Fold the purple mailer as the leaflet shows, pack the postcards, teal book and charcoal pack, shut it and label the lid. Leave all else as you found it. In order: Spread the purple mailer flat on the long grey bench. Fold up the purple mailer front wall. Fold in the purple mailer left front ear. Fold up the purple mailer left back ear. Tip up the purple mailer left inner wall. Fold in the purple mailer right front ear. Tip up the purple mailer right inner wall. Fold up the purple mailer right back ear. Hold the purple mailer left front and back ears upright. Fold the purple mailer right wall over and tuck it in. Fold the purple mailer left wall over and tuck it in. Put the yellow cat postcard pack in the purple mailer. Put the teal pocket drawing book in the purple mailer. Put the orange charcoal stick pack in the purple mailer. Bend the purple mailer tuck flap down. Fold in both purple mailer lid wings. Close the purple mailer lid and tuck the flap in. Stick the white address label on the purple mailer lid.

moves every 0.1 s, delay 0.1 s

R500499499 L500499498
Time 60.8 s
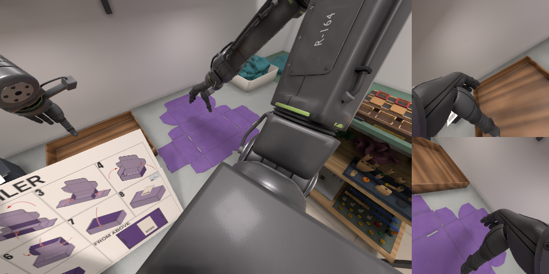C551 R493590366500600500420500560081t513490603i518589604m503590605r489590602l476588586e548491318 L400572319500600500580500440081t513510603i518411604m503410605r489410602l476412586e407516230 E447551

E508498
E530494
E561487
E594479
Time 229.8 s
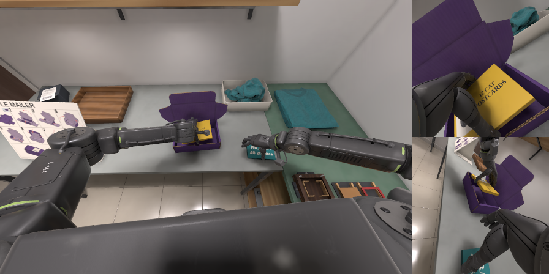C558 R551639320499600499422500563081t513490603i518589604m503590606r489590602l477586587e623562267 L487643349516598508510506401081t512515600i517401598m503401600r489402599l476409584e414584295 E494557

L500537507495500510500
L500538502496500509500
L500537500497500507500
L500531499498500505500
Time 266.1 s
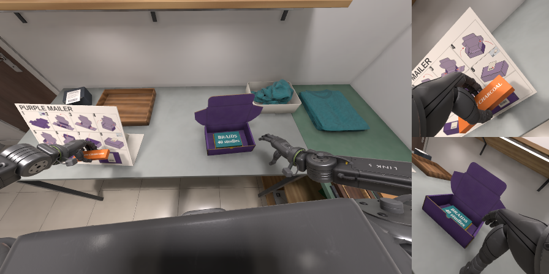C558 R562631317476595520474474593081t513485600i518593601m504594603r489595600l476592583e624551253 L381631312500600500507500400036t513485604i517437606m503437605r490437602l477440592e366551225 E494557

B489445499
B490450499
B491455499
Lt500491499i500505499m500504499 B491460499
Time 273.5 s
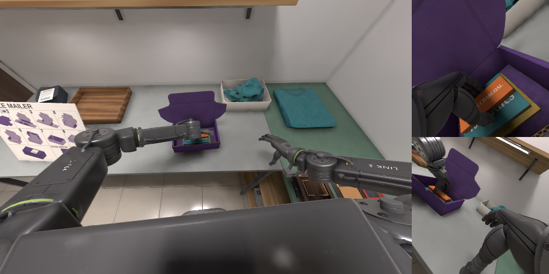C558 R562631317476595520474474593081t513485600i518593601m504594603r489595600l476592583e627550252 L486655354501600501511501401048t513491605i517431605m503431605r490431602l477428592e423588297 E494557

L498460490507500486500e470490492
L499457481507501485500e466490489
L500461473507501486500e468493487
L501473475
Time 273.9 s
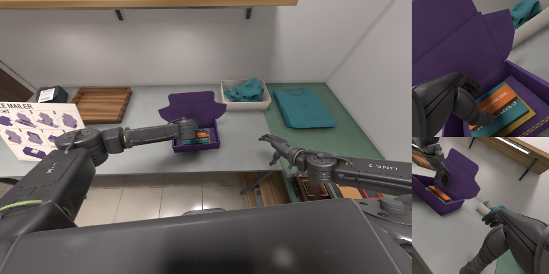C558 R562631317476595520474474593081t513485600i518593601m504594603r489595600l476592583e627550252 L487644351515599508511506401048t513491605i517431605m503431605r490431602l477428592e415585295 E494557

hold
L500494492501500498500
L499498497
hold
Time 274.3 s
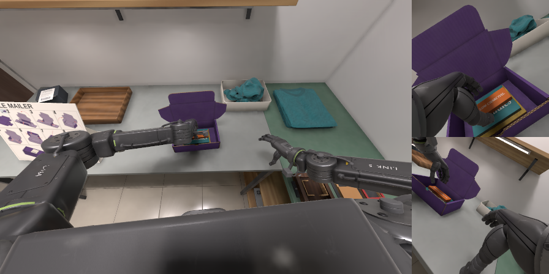C558 R562631317476595520474474593081t513485600i518593601m504594603r489595600l476592583e627550253 L487639346521597511511509401048t513491605i517431605m503431605r490431602l477428592e410585292 E494557

L499499499
R497499501t500502501m500498501r500496502l500497503 L496498498501500499500t500501500i500498500m500498500r500498500l500499500
R488496515502501504500t500507503i500495503m500492502r500490502l500493505 L480494496504501498500
R476492531504502508500t499510504i500492504m500489502r500487502l501490506 L460489494508501496500i500499500
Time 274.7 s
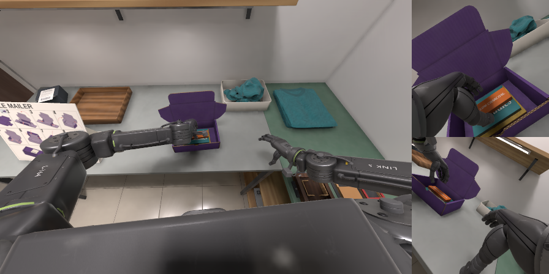C558 R561631317476595520474474593081t513486601i518593601m504593603r489593601l476591584e627551253 L487638346521597511511509401049t513491605i518430605m503430605r490430602l477428592e409585292 E494557

R467489544505503511500t499509503i500491504m500490502r500489501l501491505 L444484492511502495500e448488464
R462488550506503512500t500507502i500491502m500490501r500488500 L437482491513502494500e443484456
R461487552506503512500t500505500i500491500m500488500r500489500l500497502 L435481490513502494500e446482451
R461487553506504512500t500503500i500488500m500489500r500496500l500493502 L435482490513502494500e450481446
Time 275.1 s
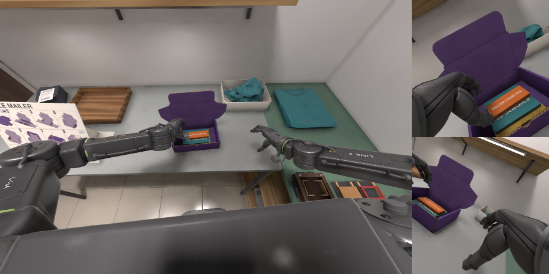C558 R552628331466591525480467592072t513496605i517582606m504580605r489577602l477581589e626559259 L471633344527594522510520402050t513492605i518429605m503429605r490429602l477427592e396582282 E494557

R461487553506504512500t500506500i500490500m500495500r500496500l500496501 L435481490514502494500e455480443
R463488550506504512500i500494500m500497500l500497501 L435482490514502494500e461479442
R472491537t500505500l500497501 L435482490514502494500e466478441
R484494521503502505500t500504500 L438483490512502494500e474478447
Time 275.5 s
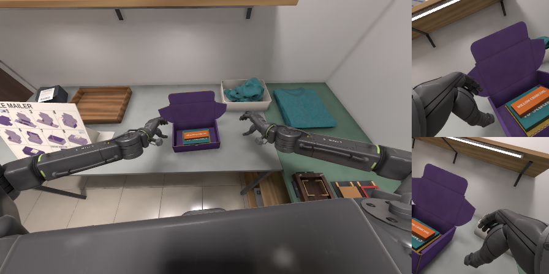C558 R540625347456584531488460591057t513502605i517571605m504571605r489572602l477576591e620571270 L451627342533588535510534406050t513492605i518429605m503429605r490429602l477427592e381576265 E494557

Rt500504500 L455488491509502496500
Rt500501500 L474493494
R500499499t500505500i500497500m500498500 L490497497
Rt500502500i500499500m499500500
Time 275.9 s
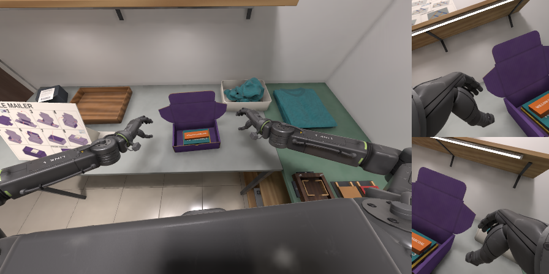C558 R537624351454582533490458590053t513505605i517571605m504571605r489571602l477573592e618574274 L437624340538582542509542410050t513492605i518429605m503429605r490429602l477427592e374570251 E494557

Rt500503500i500498500m500499500
Rt500501500i500501500m500501500
hold
hold
hold
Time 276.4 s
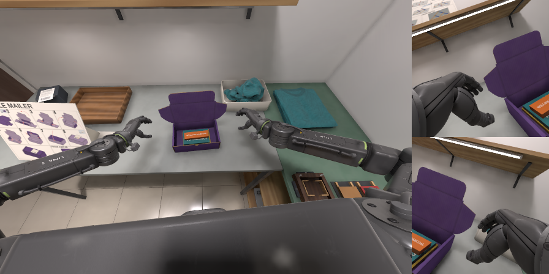C558 R537624351454582534490458590049t513508605i517570605m504570605r489571602l477573592e618574274 L437624340538582543510542410050t513492605i518429605m503429605r490429602l477427592e374570250 E494557

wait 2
Li500499500
Lt500505501i500494501m500497501r500499500
Lt500511500i500489501m500491501r500494501l500497499
Lt500516499i500485499m500485501r500487501l500492497
Lt500514498i500490499m500485500r500484500l500490496
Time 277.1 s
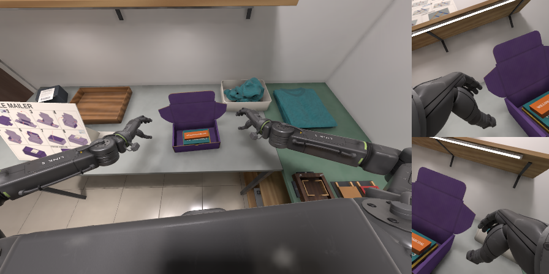C558 R537624351454582534490458590049t513508605i517570605m504571605r489571602l477573592e618574274 L437624340538582543510542410064t513499605i518421606m503423606r490425603l477426591e374570250 E494557

Li500493498m500490499r500490499l500488495
Lr500493499
Ll500496498
Li500497499l500499499
Le501505498
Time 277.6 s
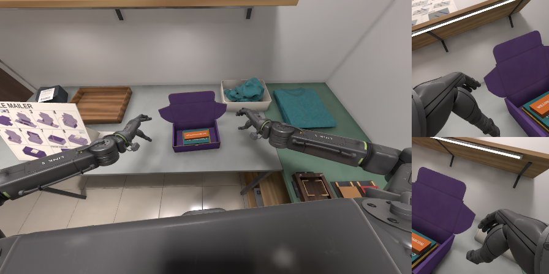C558 R537624351454582534490458590049t513508605i517570605m504571605r489571602l477573592e618574274 L437624340538582542510542410081t512510603i518414605m503411605r489410602l476413586e374570250 E494557

Le502513493
Le504521488
Le506527484
L500499499e508530482
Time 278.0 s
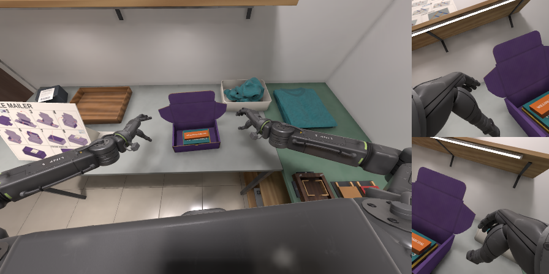C558 R537624351454582534490458590049t513508605i517570605m504571605r489571602l477573592e618574274 L437624340538582542509542410081t512511603i518412604m503411605r489410602l476412586e374572249 E494557

Le510533481
Le512535480
Le515538479
Le519540479
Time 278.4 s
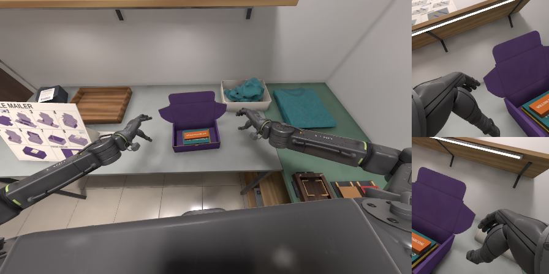C558 R537624351454582534490458590049t513508605i517570605m504571605r489571602l477573592e618574274 L437624340538582542509542410081t512511603i518412604m503411605r489410602l476412585e377582243 E494557

Le524543479
Le530546479
Le536548479
Le543550481
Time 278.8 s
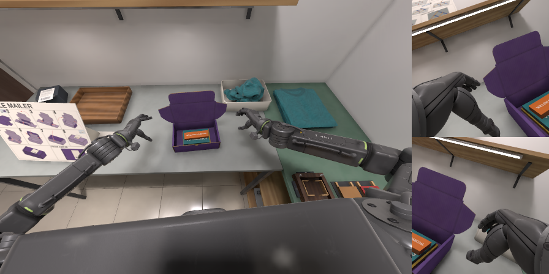C558 R537624351454582534490458590049t513508605i517570605m504571605r489571602l477573592e618574274 L437624340538582542509542410081t512511603i518412604m503411605r489410602l476412585e383595236 E494557

Le551551483
L499500499e560551487
Le569549491
Le560538496
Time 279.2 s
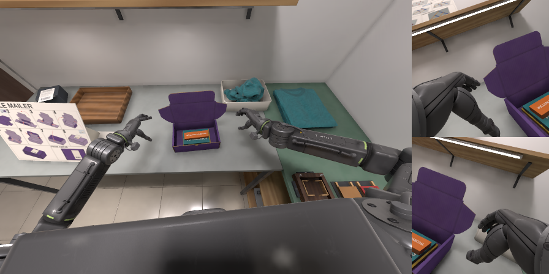C558 R537624351454582534490458590049t513508605i517570605m504571605r489571602l477573592e618574274 L437623340538582542510542410081t512511603i518412604m503411605r489410602l476412585e397610231 E494557

hold
hold
R499499499
hold
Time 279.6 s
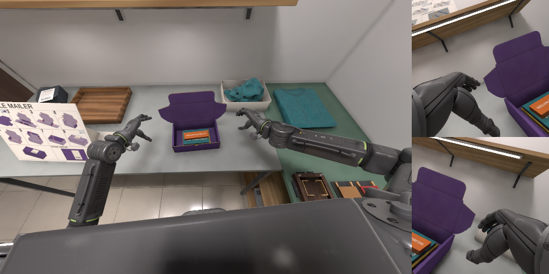C558 R537624351454582534490458590049t513508605i517570605m504571605r489571602l477573592e617574274 L437624340538582542510542410081t512511603i518412604m503411605r489410602l476412585e412620230 E494557

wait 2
Rt500499500i500501500
Rt500497500i500504501m500502500
Rt500491501i500511501m500507501r500504501l500502499
Rt500485499i500513500m500514500r500508500l500507498
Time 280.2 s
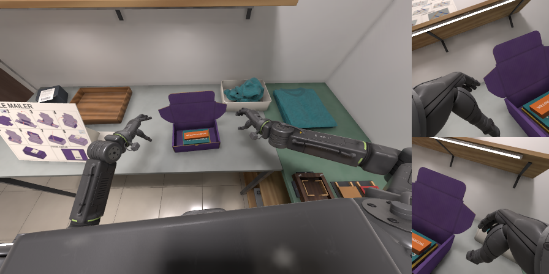C558 R537624351454582534490458590051t513508605i517572605m504571605r489571602l477573592e618574274 L437624340538582542510542410081t512511603i518412604m503411605r489410602l476412585e412620230 E494557

Rt500485498i500511499m500516500r500513500l500512496
Ri500508498m500512499r500514499l500510496
Rl500508496
Rr500506500
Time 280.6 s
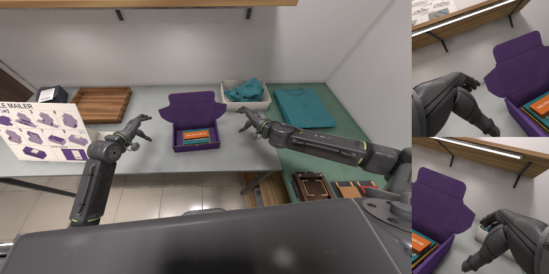C558 R537624351454582534490458590081t513492604i517587605m503587606r489584603l477583588e618574274 L437624340538582542510542410081t512511603i518412604m503411605r489410602l476412585e412620230 E494557

Rt500499500i500503499
Rr500501500
hold
hold
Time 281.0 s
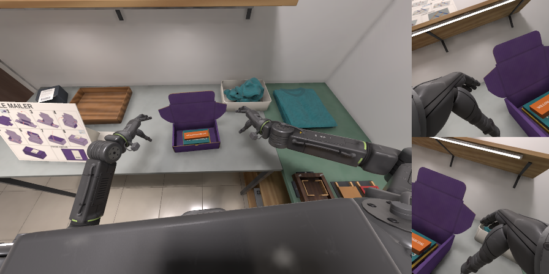C558 R537624351454582534490458590081t513490603i517588605m503589605r489590602l476588586e618574274 L437624340538582542510542410081t512511603i518412604m503411605r489410602l476412585e412620230 E494557

Re500505497
Re499514491
Re497524485
Re495530481
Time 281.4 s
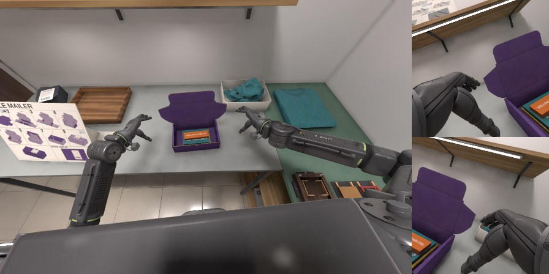C558 R537624351454582533490458590081t513490603i517589604m503589605r489590602l476588586e618576273 L437624340538582542510542410081t512511603i518412604m503411605r489410602l476412585e412620230 E494557

Re492535478
Re489537477
R500500499e486540475
Re481543474
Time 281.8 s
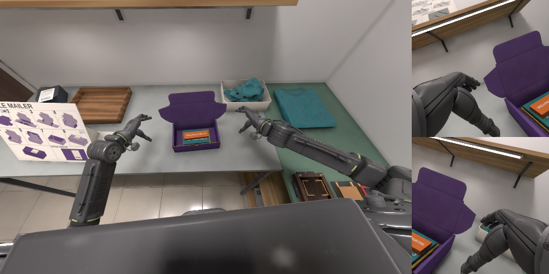C558 R536624351454582533490458590081t513490603i517589604m503589605r489590602l476588586e616585267 L437624340538582542510542410081t512511603i518412604m503411605r489410602l476412585e412620230 E494557

Re476545473
Re470547473
Re463549473
Re455550473
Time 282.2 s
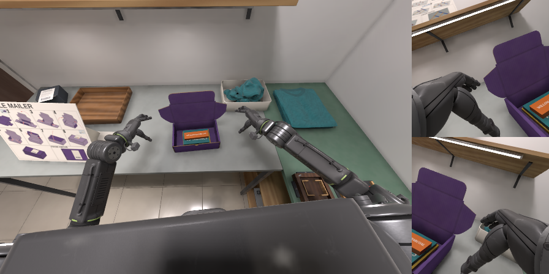C558 R536624351454582533490458590081t513490603i517589604m503589605r489590602l476588586e609599259 L437624340538582542510542410081t512511603i518412604m503411605r489410602l476412585e412620230 E494557

Re445551474
Re435549477
Re443538483
R500500498
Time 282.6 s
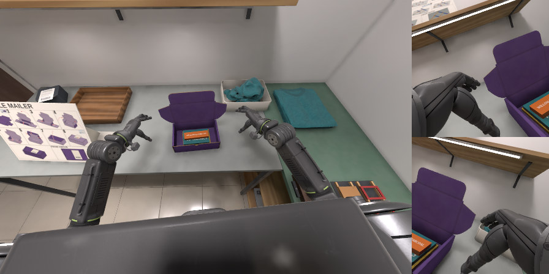C558 R537624351454582533490458590081t513490603i517589604m503589605r489590602l476588586e594614251 L437624340538582542510542410081t512511603i518412604m503411605r489410602l476412585e412620230 E494557

hold
hold
hold
hold
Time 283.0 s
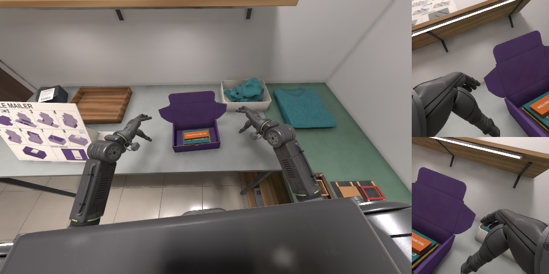C558 R537624351454582533490458590081t513490603i517589604m503589605r489590602l476588586e585620249 L437624340538582542510542410081t512511603i518412604m503411605r489410602l476412585e412620230 E494557

hold
R483485505504502497500t500508501i500496501m500496500r500496500l500497502 L496499504500497492500t500496501i500504501m500504500r500504500l500502502
R467471511509505493500t500514501i500491501m500490500r500490500l500493504e458515518 L492500509500494485500t500491501i500509501m500509500r500510500l500506504
R453459515512508490500t500515501i500488501m500487500r500488500l500491504 L488500513499491479500t500488501i500512500m500512500r500512500l500508504
R447454517513509489500t500511500m500488500r500488500l501490504e440514532 L486501515499490476500t500487500m500512500r500511500l501507503
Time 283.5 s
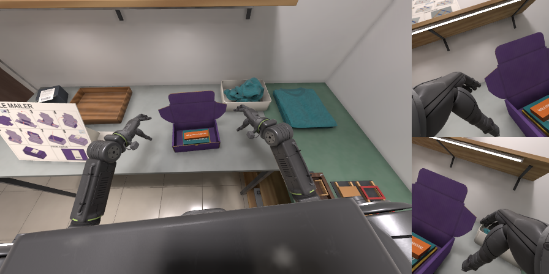C558 R533621353457582537490455589075t513497604i517584606m503585605r489585602l476585587e580622251 L436624342542580543514541410079t513507604i517416606m503415605r489414602l476414587e413620231 E494557

R445451517514510489500t500505500i500491499m500495500r500494500l500491503e453505540 L486502515499490475500t500490500i500508499m500510500r500510500l501508503
R445450517515509489500t500503500i500497500m500495500r500495500e467496547 L487502515500490475500t500495500i500501500m500502500l500507502
R446451517515509488500i500496500m500496500r500496500e475489553 L489502515500490475500t500497500i500503500m500501500r500501500
R446452517515509488500t500505500i501500500m500499500e478482558 L489502514500490475500t500497500i500502500m500501500r500501500
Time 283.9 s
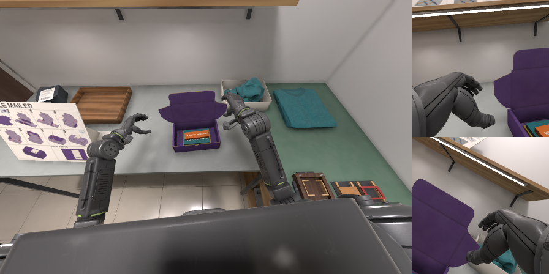C558 R517606359471580552493444583054t513507604i517573605m503574605r489574602l477573592e564625262 L433624347557567548534534412054t513494604i517427605m503427605r490428602l477424591e417622233 E494557

R446453517515510488500t500510500i500497500m500499500e472479557 L489502514499490475500t500492500i500505500m500503500r500501500
R449455516514509489500t500501500i500501500e464479549 L489503514499490476500t500499500i500501500m501500500
R462466510511506492500t500497500i500499500m500498500 L490503514499490476500m500502500
L491504514499490476500i500499500
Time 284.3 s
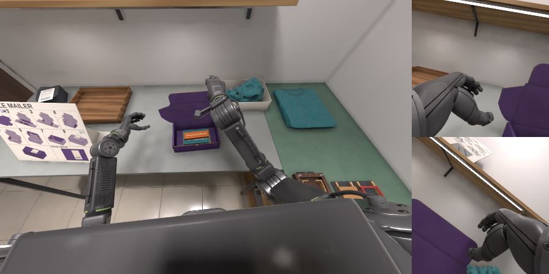C558 R500592365488574566493433574046t513514605i518571606m504572605r489571602l476573592e555619280 L429624352567551554550522416047t513489604i517430605m503428605r490429602l477427592e421624236 E494557

R492491501503501499500 L492504513500489475500t500502500
L493503513500490476500e515503511
L496502509500493483500e509502508
Le503500505
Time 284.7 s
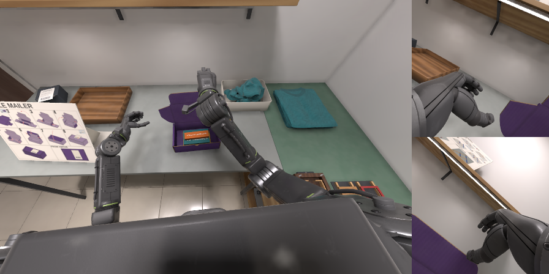C558 R495587367492571570492429570050t513509605i518571605m504571605r489571602l476573592e550617284 L427625356572532561563506423050t512492604i517429605m503429605r490429602l477427592e427625239 E494557

L499500501500498496500
hold
hold
hold
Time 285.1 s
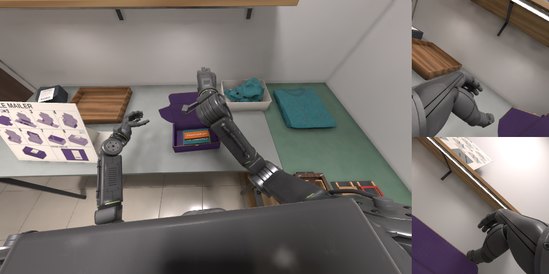C558 R495587367492571570492429570050t513509605i518571605m504571605r489571602l476573592e550617283 L426625358573526564566500425050t512492604i517429605m503429605r490429602l477427592e428625240 E494557

hold
hold
R502500499 L502499500
hold
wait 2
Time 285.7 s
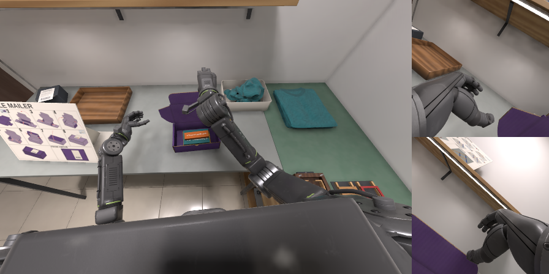C558 R495587367492571570492429570050t513509605i518571605m504571605r489571602l476573592e550617283 L426625358573526564566500425050t512492604i517429605m503429605r490429602l477427592e428625240 E494557

hold
R499507507
R498515515t500502500i500497500m500497500r500497500l501499500e505496507
R497523518t500504500i500495500m500495500r500495500l501496500e511494510
R498528516e516493510
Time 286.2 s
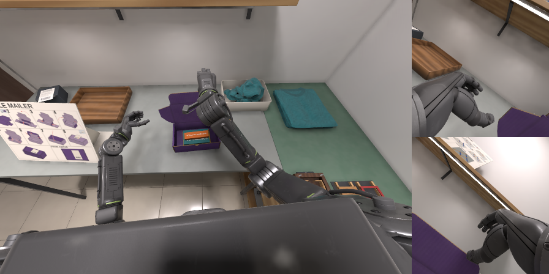C558 R494589369492571570492429570049t513509605i518570605m504570605r489571602l477572592e551617284 L426625358573526564566500425050t512492604i517429605m503429605r490429602l477427592e428625241 E494557

R499531510t500507500i500497500m500498500l500497499e519495507
R500533504500500500500t500501500m500499500l500501499e519497503
R501535499t500505500i500496500m500498500l500499500e515501497
R501535498t500501500i500497500m500497500r500497500l500497500e510504493
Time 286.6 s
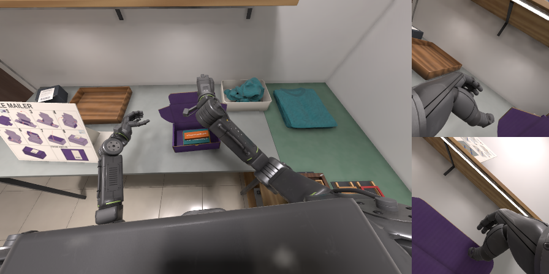C558 R494598373492570571492429570039t513514605i518566605m504566605r489566602l477568592e556615286 L426625358573526564566500425050t512492604i517429605m503429605r490429602l477427592e428625240 E494557

R501527497t500507500i500492500m500492500r500492500l500491500e505504492
R501518497t500511500i500488500m500488500r500488500l500488500
R501511497t500512500i500488500m500488500r500488500l500488500
R501508497t500504500i500494500m500495500r500494500l500501500
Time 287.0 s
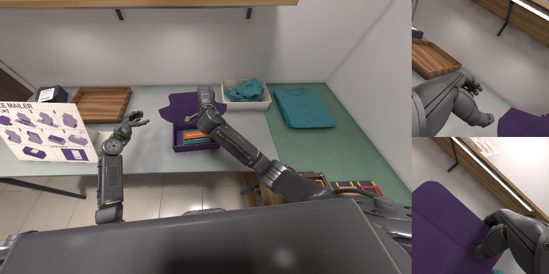C558 R494607373492570571492429570026t513520605i518558606m504558605r489559602l477561592e559616284 L426625358573526564566500425050t512492604i517429605m503429605r490429602l477427592e428625240 E494557

R501508498t500500499m500498500r500494500l500499500
R501510499t501511496i500493498m500499499r500495500l500499500
R501510499t502521492i499486495m500495498l500498500
R501511499501501500500t503529488i499482493m500493497l500497500
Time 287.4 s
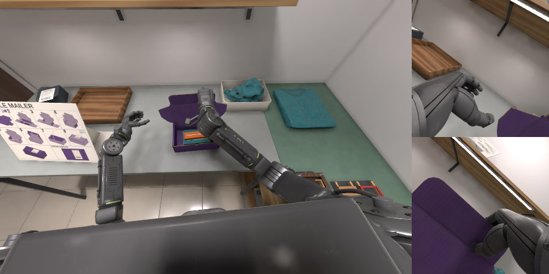C558 R494609372492570571492429570016t513524604i518554606m504552605r489550602l477560592e559617284 L426625358573525564566500425050t512492604i517429605m503429605r490429602l477427592e428625241 E494557

R501510501507501501500l501496500
R501510504514501502500t503520491i499488496m500496498r500498500l501495499
R500508505519500502500t502515493m500496498r500497500l501495499
R500508505522500502500t501512495i500491497m500496499r501495498
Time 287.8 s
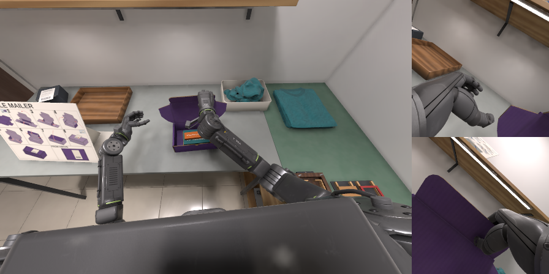C558 R494611372492567574494425566000t513536601i517546603m504547603r489548603l477557592e559618281 L426625358573526564566500425050t512492604i517429605m503429605r490429602l477427592e428625241 E494557

R500509506523500502500t501508497i501493498m500497499r501495498l500497500e498504492
R500509507523500502500t501505498i501495498m500498499
R500510508523499502500t500502499i500497499m500499499r500497499l499500500
R500509508523499502500t500499500i499498499m501500500
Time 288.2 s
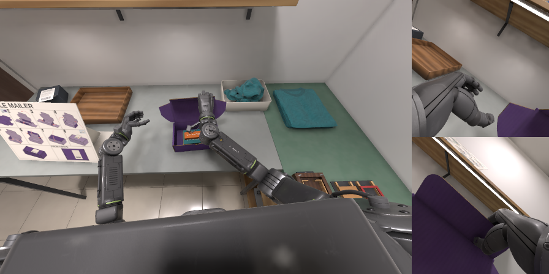C558 R494612375491547588496412547000t513535602i518546604m503547603r490547603l477553591e558620278 L426625358573526564566500425050t512492604i517429605m503429605r490429602l477427592e428625241 E494557

R500509508523499503500t499498501i499499500l500499500
R500509507524500503500i500497499m500499500
R500509507524500503500t499501500i500496499
R500508505522499502500t501505498m499501500l500501501
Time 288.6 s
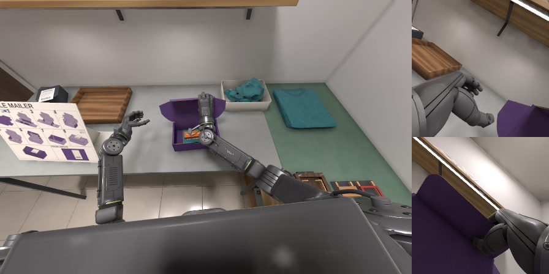C558 R493614377490524597498403524002t513533602i517547604m504548604r489547603l477553591e557618282 L426625358573526564566500425050t512492604i517429605m503429605r490429602l477427592e428625241 E494557

R500504501511499501500t501498500i500503500m500506501r500503500l499505501
R501500495498499500500t500484502i500514501m500511501r499515501l500511501
R501496490488500499500t500475502i500521501m500520501r500522500l499513501
R502494488484500499500t499478502i500519501r501518499l501511500
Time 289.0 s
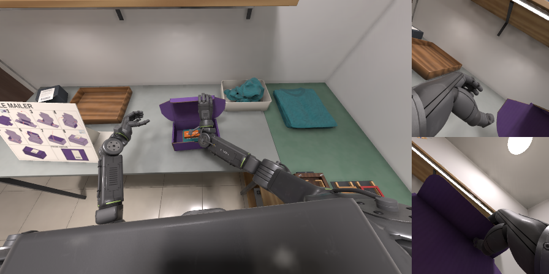C558 R493615378490510599499400510009t513530603i518552605m503553604r489552603l476559592e554616285 L426625358573526564566500425050t512492604i517429605m503429605r490429602l477427592e428625241 E494557

R502493487482500499500i500513500m500511501l501508499
R505493489482500499500i500505499r500504499l501507498 L500500499
R520494492481500498500i500501500m500502500l502506499
R538494495481499498500
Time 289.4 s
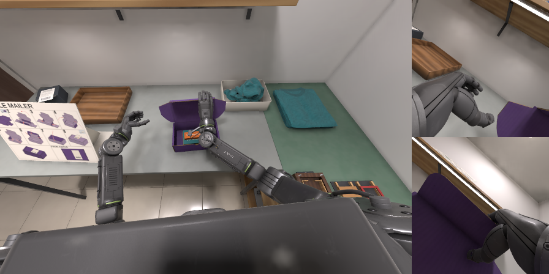C558 R494614375490528595497404528049t512509605i518571605m503570606r490570602l476573591e557620279 L426625358573526564566500425050t512492604i517429605m503429605r490429602l477427592e428625241 E494557

R552493497483499498500r500501500l501500500
R559492499485499499500
R561492501489500499500l500497501e549489493
R559493502492499500500l499497501e549485495
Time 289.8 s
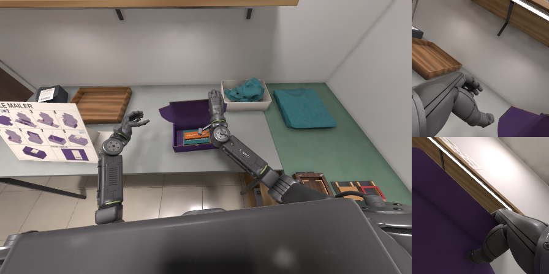C558 R507613373491547588495412547050t512508605i518571606m503571605r489571602l478576591e568620272 L426625358573525564566500425050t512492604i517429605m503429605r490429602l477427592e428625240 E494557

R549496500491497505500e546484496
R538499498488494510500e542483496
R529502495486492515500e539481497
R525504494485491517500
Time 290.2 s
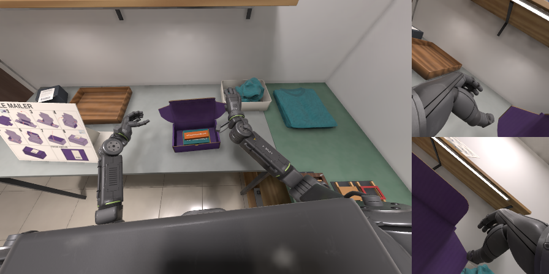C558 R523612374486556582497417556050t512508605i518571606m503571605r489571602l477573592e583616271 L426625358573526564566500425050t512492604i517429605m503429605r490429602l477427592e428625240 E494557

R524504494484490517500
R523504494484490517500
R523504494484490517500
R523505494484490518500
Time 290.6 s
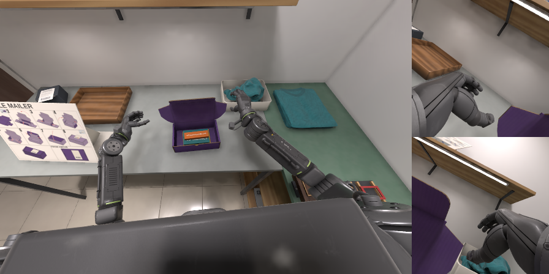C558 R530614372467564569504428569050t512508605i518571606m503571605r489571602l477573592e595609270 L426625358573526564566500425050t512492604i517429605m503429605r490429602l477427592e428625240 E494557

R523505494484490518500
R522506495484491518500
R518506498485494519500
R513506503487498520500
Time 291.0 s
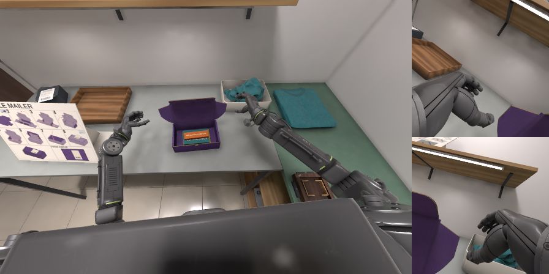C558 R536616370448567553508442581050t512508605i518571606m503571605r489571602l477573592e605599269 L426625358573526564566500425050t512492604i517429605m503429605r490429602l477427592e428625240 E494557

R507508507489502521500
R503509510490504522500
R501510511490506523500
R500510511490507523500
